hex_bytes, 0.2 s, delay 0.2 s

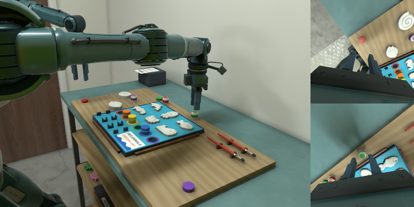R 149 355 871, 0 100 0, 10 0 -100, 36. L -301 295 1009, 0 100 0, 97 0 -24, 35. Base. Camera 431, 0 38 93, 100 -1 0

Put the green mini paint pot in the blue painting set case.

7FD7FA89E800800800ACC800800800800800800AE1800800800
